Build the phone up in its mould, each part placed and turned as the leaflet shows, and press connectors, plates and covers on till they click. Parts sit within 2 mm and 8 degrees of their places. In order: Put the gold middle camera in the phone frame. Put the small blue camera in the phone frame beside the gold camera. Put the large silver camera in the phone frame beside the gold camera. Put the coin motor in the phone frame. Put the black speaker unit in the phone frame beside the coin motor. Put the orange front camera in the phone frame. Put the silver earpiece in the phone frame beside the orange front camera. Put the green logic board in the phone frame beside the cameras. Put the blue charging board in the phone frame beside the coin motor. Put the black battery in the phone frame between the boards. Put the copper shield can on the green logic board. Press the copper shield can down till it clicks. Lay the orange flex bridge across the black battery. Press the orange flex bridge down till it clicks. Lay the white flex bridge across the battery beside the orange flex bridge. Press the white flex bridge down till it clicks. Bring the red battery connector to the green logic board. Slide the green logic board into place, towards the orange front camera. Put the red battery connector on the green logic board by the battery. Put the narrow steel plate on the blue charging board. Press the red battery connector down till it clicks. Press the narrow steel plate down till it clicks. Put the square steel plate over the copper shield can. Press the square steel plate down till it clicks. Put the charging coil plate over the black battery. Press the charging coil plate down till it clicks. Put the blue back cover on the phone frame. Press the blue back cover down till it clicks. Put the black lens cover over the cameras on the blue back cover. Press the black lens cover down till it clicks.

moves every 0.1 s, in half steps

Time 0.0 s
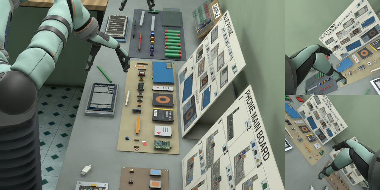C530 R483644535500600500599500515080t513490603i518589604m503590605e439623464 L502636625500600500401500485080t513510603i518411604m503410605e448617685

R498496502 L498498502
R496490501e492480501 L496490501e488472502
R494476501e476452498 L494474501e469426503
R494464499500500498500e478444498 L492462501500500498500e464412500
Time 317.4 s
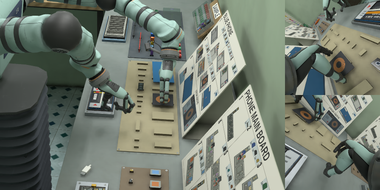C530 R491695558499600501598501478026t513513591i513566592m505537563e458606504 L528700599500600499505501600080t513509603i518413605m504411605e476642667

hold
L498508502
L498518500
L496518499
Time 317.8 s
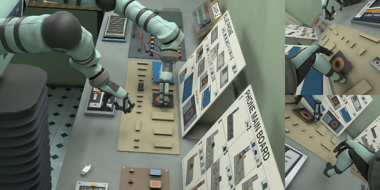C530 R490695558499600501598501478026t513513591i513566592m505537563e458606504 L528703599500600499505501600080t513509603i518413605m504411605e476644666

L498514502
L498508502
L496502499
L496500499
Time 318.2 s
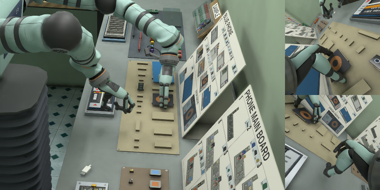C530 R491695558499600501598501478026t513513591i513566592m505537563e458606504 L528705599500600499505501600080t513509603i518413605m504411605e475645666

hold
hold
Lt500494501i500502500m500502500
Li500504500m500504500
Li500503500m500505500
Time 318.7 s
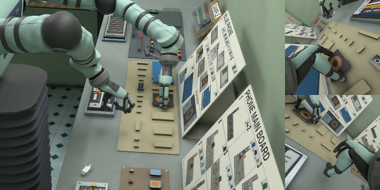C530 R491695558499600501598501478026t513513591i513566592m505537563e458606504 L528705599500600499505501600078t513505604i517417606m504413605e475646666

Li500499499m500505500
Lt500496501i500496499m499500500
Lt500492501i500498499m500499500
Lt500493501i500499500m500499500
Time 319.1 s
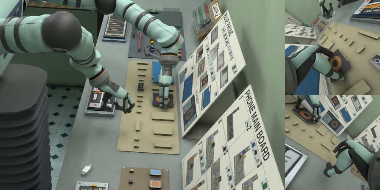C530 R490695558499600501598501478026t513513591i513566592m505537563e458606504 L528705599500600499505501600074t513503605i517416606m503415605e475646666

Li500503501m500501500
Lt500496500i500504501m500502500
hold
L498496502500498500500
